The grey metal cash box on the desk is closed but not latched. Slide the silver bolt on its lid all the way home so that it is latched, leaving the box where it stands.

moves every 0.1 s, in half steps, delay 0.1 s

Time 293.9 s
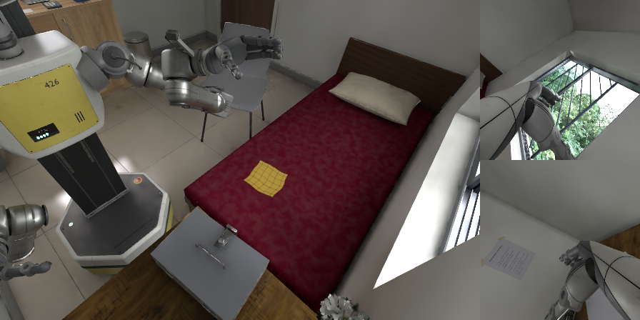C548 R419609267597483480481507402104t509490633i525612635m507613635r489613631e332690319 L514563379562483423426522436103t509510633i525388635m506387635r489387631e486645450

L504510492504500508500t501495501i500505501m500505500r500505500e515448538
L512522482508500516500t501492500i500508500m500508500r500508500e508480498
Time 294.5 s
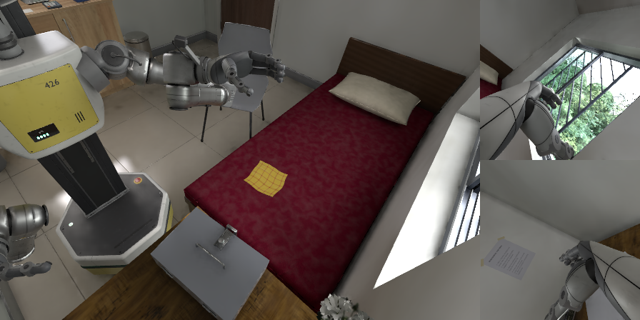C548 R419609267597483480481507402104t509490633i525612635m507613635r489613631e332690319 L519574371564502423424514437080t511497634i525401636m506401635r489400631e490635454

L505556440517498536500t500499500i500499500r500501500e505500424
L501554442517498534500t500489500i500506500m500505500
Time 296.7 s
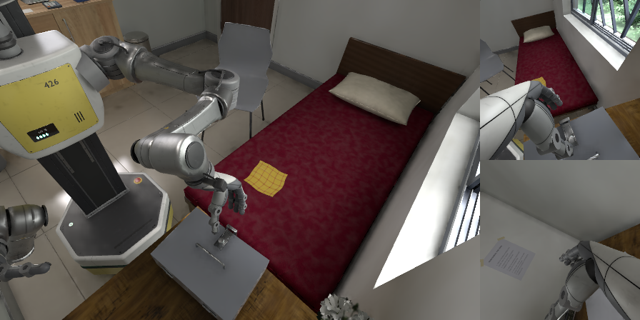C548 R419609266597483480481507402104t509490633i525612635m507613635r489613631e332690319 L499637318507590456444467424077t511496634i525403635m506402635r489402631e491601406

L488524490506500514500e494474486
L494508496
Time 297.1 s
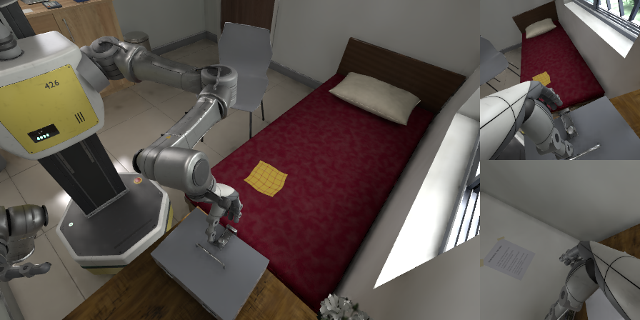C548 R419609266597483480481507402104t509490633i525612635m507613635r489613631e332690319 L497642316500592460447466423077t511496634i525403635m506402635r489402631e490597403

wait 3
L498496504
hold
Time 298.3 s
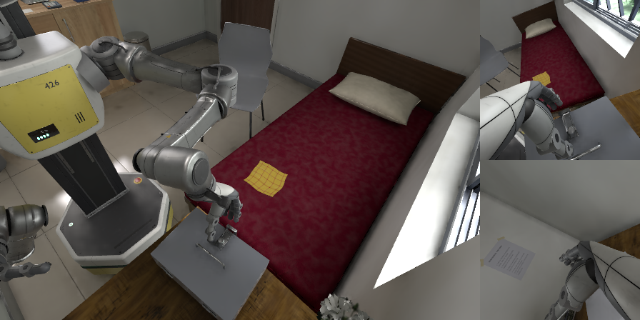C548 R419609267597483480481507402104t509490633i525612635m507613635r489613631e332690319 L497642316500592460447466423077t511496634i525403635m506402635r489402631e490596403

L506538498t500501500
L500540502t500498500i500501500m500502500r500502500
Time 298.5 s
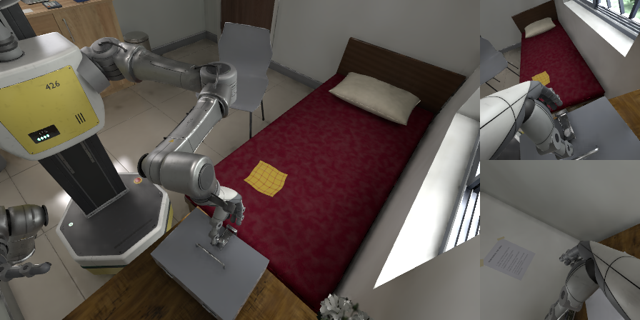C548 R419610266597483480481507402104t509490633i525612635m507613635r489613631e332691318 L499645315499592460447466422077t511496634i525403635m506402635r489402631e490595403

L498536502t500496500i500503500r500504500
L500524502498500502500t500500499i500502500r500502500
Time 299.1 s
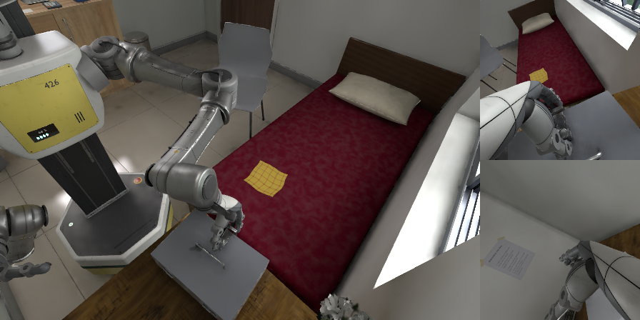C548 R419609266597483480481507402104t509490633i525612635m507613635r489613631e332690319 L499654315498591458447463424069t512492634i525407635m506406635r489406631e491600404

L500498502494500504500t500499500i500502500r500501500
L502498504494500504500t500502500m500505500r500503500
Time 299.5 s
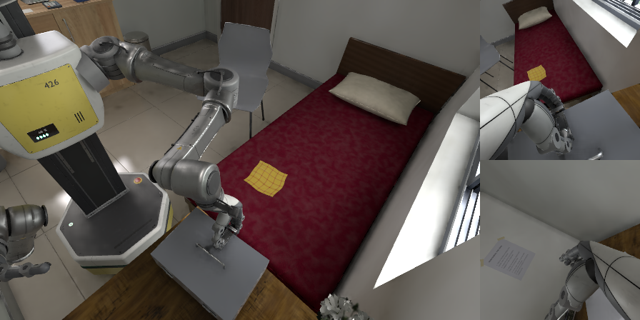C548 R419609266597483480481507402104t509490633i525612635m507613635r489613631e332690319 L499654315495589454448459425063t512489634i525411635m506409635r489411631e492601407

L502500506494502504500t504461491i499519497m500508498
L504498508494500504500t503463491
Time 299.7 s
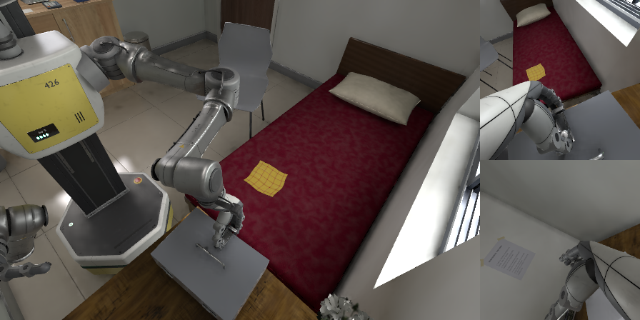C548 R419609266597483480481507402104t509490633i525612635m507613635r489613631e332690319 L499654315494588453448457426060t512488634i525413635m506410635r489415631e492601408

L504500508494500504500t502469492i499522496m500512498r500502500
L502498506494500504500t501475493i498524495m500514498r500505500
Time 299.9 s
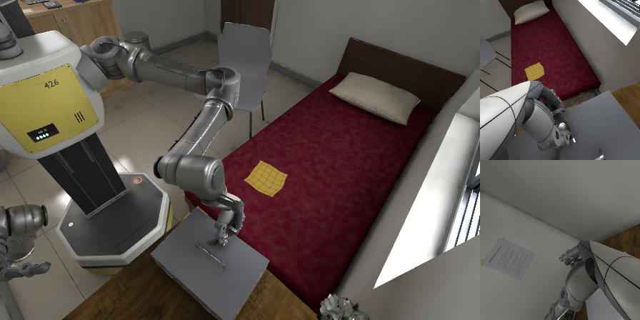C548 R419609266597483480481507402104t509490633i525612635m507613635r489613631e332690319 L500654316492587451449454427044t515475633i525416635m507413634r489415631e493602410

L502498506494500504500t501474493r500506500
Lt501472492i498521496
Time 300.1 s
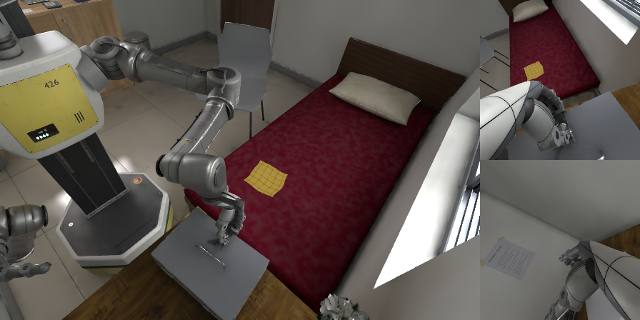C548 R419609266597483480481507402104t509490633i525612635m507613635r489613631e332690319 L500654316491586450449453428044t514476633i525418635m507414635r489417631e493602411

Lt501470491m499511498
Lt501469491i499518496
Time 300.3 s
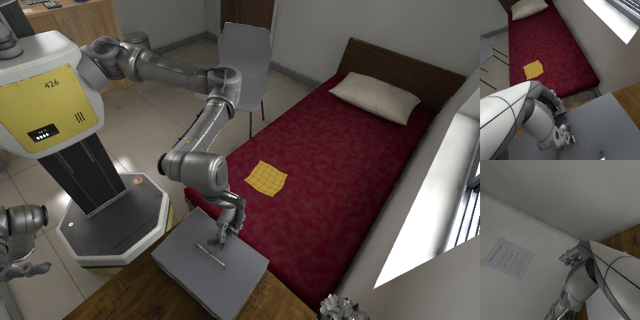C548 R419609266597483480481507402104t509490633i525612635m507613635r489613631e332690319 L500654317491585449449452429044t514478634i525419635m507415635r489421631e493602412

Lt501469491
Lt501469491
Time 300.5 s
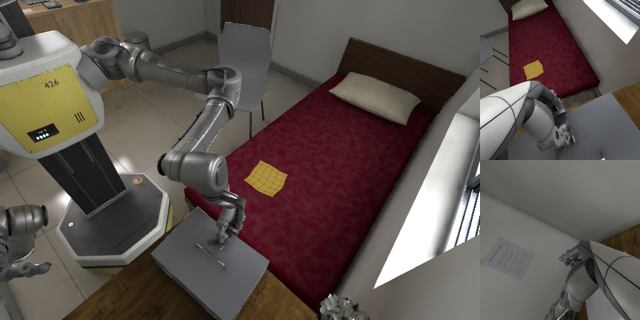C548 R419609266597483480481507402104t509490633i525612635m507613635r489613631e332690319 L500654316491585449449452428044t514478634i525419635m507415635r489421631e493602412

Lt501469491
Lt501469491
Lt501469491
Lt501469491
Lt501469491
Lt500472492i498517497m499510498
L498496502t500475493i499515497m499508498
Lt500488498i499507499m500504499
L500494502t500500501i501500500m501500500
L500492504t500501500m500499500r500499500
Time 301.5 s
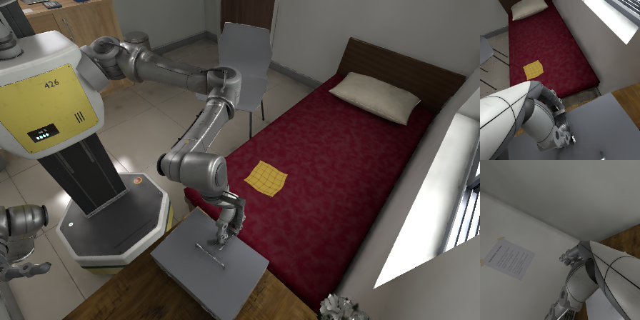C548 R419609266597483480481507402104t509490633i525612635m507613635r489613631e332690319 L500654316491585449449452428044t514478634i525419635m507415635r489421631e493602411

L500492504t500499500i500501500
L500494506t500499499i499500500
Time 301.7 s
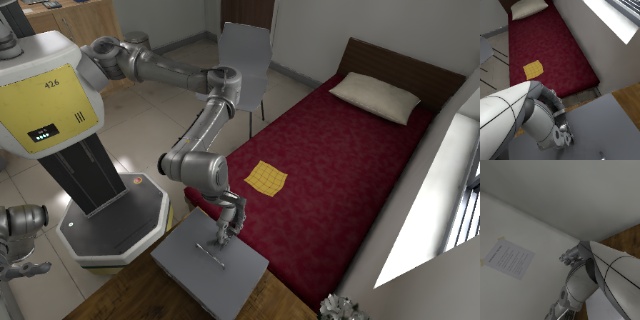C548 R419609266597483480481507402104t509490633i525612635m507613635r489613631e332690319 L500654317491585449449451429047t513480635i526418635m508415635r489421631e493602412

L502494506t500499499i499499500m500499500r500498500
L502490506t500503499i500495500m500495500r500495500
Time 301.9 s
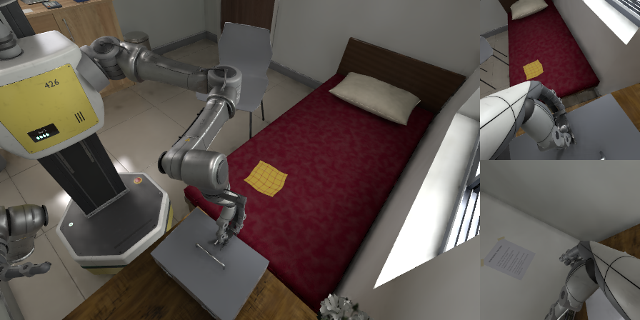C548 R419609267597483480481507402104t509490633i525612635m507613635r489613631e332690319 L500653317490585448450451429048t513481634i525418635m507414635r489421631e493602412

L502486504i500497500m500497500r500495500
L500474504t499505500i500496500m500496500r500494500
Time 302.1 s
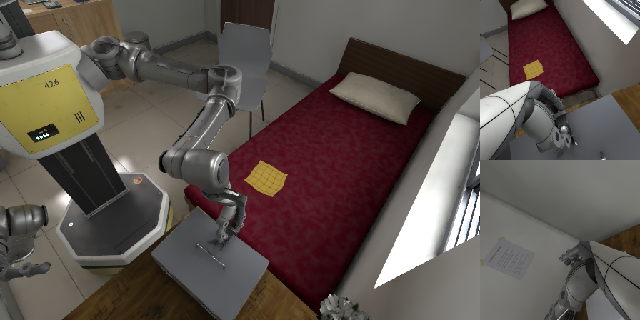C548 R419609266597483480481507402104t509490633i525612635m507613635r489613631e332690319 L501653317490585448450451429052t513483634i525417635m507413635r489418631e494602413

L500458504t500503500i500498500m500499500r500497500
Re504500500 L500438504t499504500i500495500m499495500r500495500e500464498
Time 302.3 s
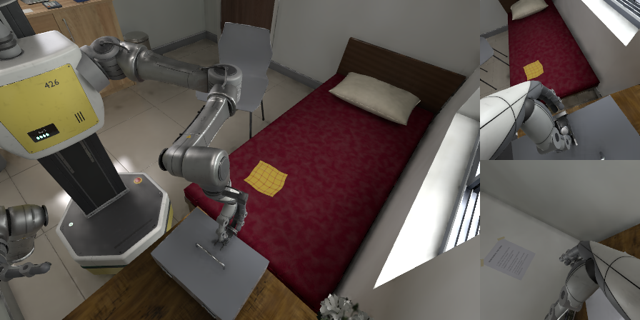C548 R419609267597483480481507402104t509490633i525612635m507613635r489613631e332690319 L501651318490585448450451429055t513484633i525414635m507411635r489415631e494601413

L498420504t500500501i500498500m499498500r500498500e498452496
L494414506t499503500i500496500m500495500r500495500
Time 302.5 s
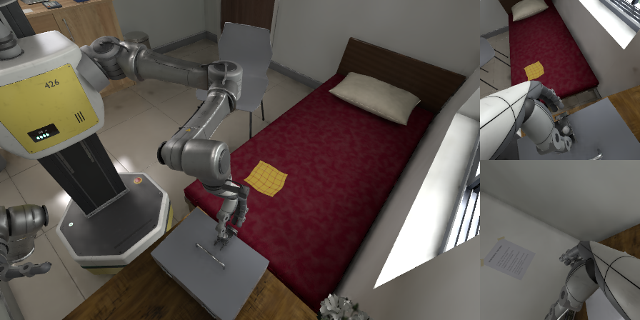C548 R419609267597483480481507402104t509490633i525612635m507613635r489613631e332690319 L501645318490585448450451429060t513487633i525412635m507409635r489413631e494597413

L490418508t500501500i500499500m500499500r500498500
L490438510t499504500i500496500m500496500r500495500
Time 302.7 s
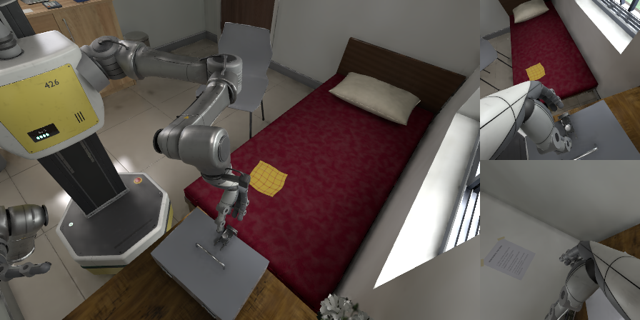C548 R419609267597483480481507402104t509490633i525612635m507613635r489613631e332690319 L501636318490585448450451429062t512488634i525410635m506407635r489411631e494592413

L494460508t499506500i500493500m500493500r500494500e496468498
L496482504t499508500i500492500m500492500r500492500e498478502
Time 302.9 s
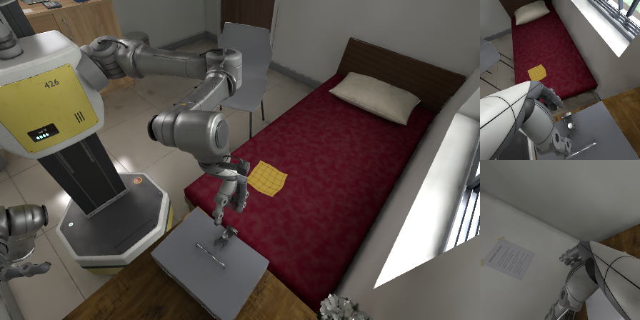C548 R419609267597483480481507402104t509490633i525612635m507613635r489613631e332690319 L500629319490585448450451429066t512489634i525409635m507405635r489408631e493588414

L498492502m500495500
Lm500499500
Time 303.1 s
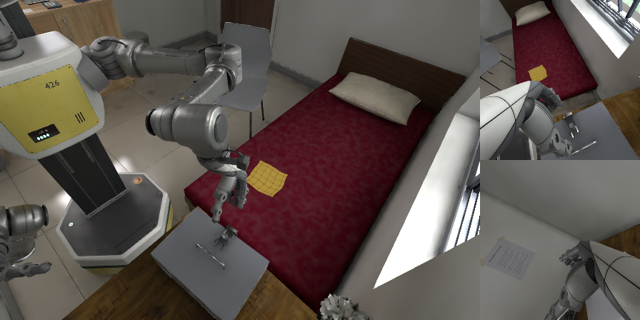C548 R419610266597483480481507402104t509490633i525612635m507613635r489613631e332690319 L500627320490585448450451429076t511494634i525403635m507399635r489403631e493585414

Lm500502500
Lm500503500
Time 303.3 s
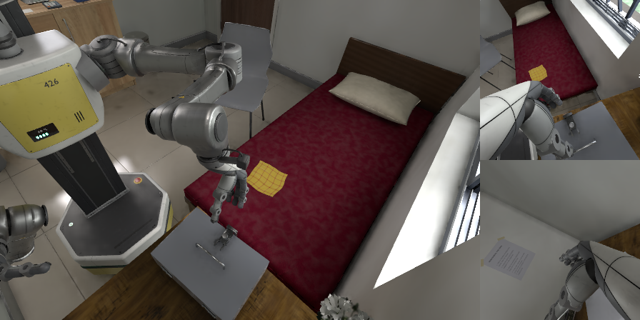C548 R419609267597483480481507402104t509490633i525612635m507613635r489613631e332690320 L500627320490585448450451429081t511497634i525401635m507398635r489401631e493585414

hold
hold
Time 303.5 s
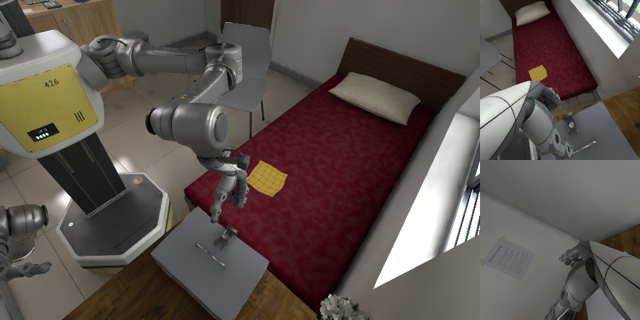C548 R419609266597483480481507402104t509490633i525612635m507613635r489613631e332690320 L500627320490585448450451429080t511497634i525401635m507400635r489401631e493585414

hold
hold
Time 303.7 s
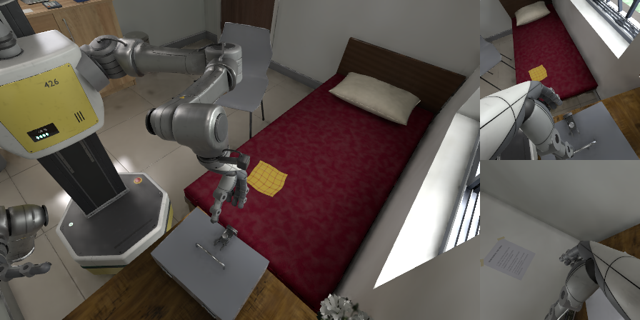C548 R419609267597483480481507402104t509490633i525612635m507613635r489613631e332690320 L500627320490585448450451429080t511497634i525401635m507401635r489400631e493585414

hold
hold
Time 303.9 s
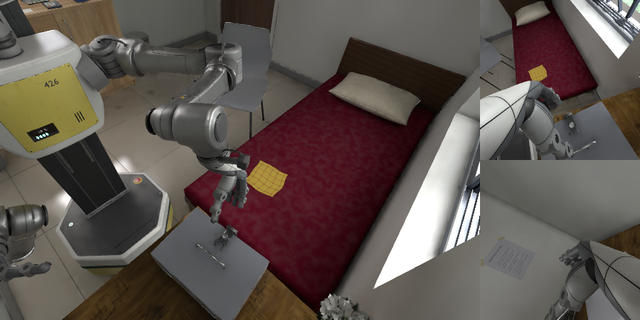C548 R419609267597483480481507402104t509490633i525612635m507613635r489613631e332690320 L500627320490585448450451429080t511497634i525401635m507401635r489400631e493585414

hold
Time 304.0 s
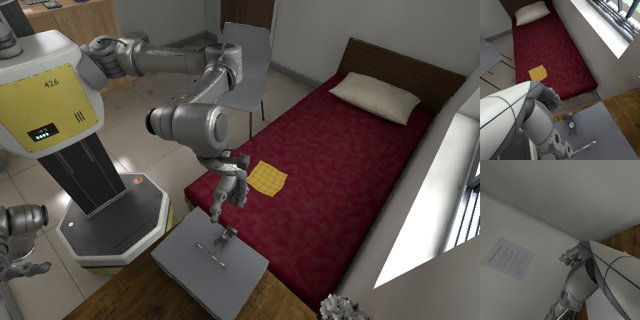C548 R419609267597483480481507402104t509490633i525612635m507613635r489613631e332690320 L500627320490585448450451429080t511497634i525401635m507401635r489400631e493585414

hold
hold
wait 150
done
